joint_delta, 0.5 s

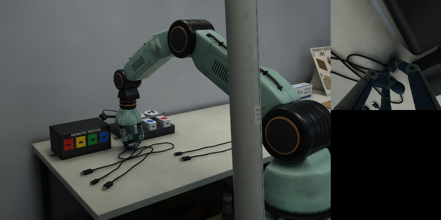R joints -5 49 66 -1 56 69, 611 55 16, 0 0 -100, 44 -90 0, 24, tips 0 28 102, 14 8 147, -14 8 146. Torso joints 258. Base. Camera -467 661 525, 78 -56 -29, -58 -82 1

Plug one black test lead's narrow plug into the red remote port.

R500493515499490515497t500500501i497501500m503499500 B500500500
